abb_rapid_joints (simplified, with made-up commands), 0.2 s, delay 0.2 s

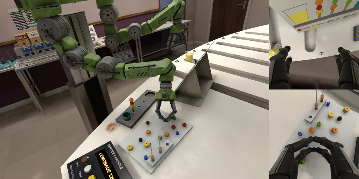R joints -25 23 33 37 109 115 -37, 618 -101 57, 21 -50 -84, -93 -38 0, 0, tips 18 -8 144, 18 4 143, -18 12 146, -18 -14 146. L joints 34 -5 97 27 74 -164 114, 448 443 241, 0 0 -100, -28 -96 0, 126, tips 18 74 147, 18 -74 147, -18 -74 147, -18 74 147. Torso joints 822. Base. Camera 881 -604 595, -55 65 -52, 80 58 -14
T_ROB_R: MoveAbsJ [-24.6,22.6,33.3,37.3,109.0,114.7,-37.5], v10, fine, tool0;
T_ROB_R: g_MoveTo 0.0;
T_ROB_R: Set_thumb [18.4,-8.2,144.0];
T_ROB_R: Set_index [18.4,4.4,143.0];
T_ROB_R: Set_middle [-18.4,11.8,146.0];
T_ROB_R: Set_ring [-18.4,-13.5,146.1];
T_ROB_L: MoveAbsJ [33.8,-5.2,96.8,26.6,74.3,-163.9,114.3], v10, fine, tool0;
T_ROB_L: g_MoveTo 126.1;
T_ROB_L: Set_thumb [18.4,74.0,146.6];
T_ROB_L: Set_index [18.4,-74.1,146.5];
T_ROB_L: Set_middle [-18.4,-74.1,146.5];
T_ROB_L: Set_ring [-18.4,74.1,146.5];
Set_torso [822.3];
Set_base [0.0,0.0,0.0];

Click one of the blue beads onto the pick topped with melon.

T_ROB_R: MoveAbsJ [-26.3,4.5,52.7,45.4,97.6,132.2,-49.1], v400, fine, tool0;
T_ROB_R: g_MoveTo 9.7;
T_ROB_R: Set_thumb [18.4,-12.9,146.7];
T_ROB_R: Set_index [18.4,13.2,146.8];
T_ROB_R: Set_middle [-18.4,12.8,146.9];
T_ROB_R: Set_ring [-18.4,-12.4,147.0];
T_ROB_L: MoveAbsJ [33.7,-5.1,96.7,26.7,74.2,-163.9,114.3], v10, fine, tool0;
Set_base [0.0,-0.1,0.0];
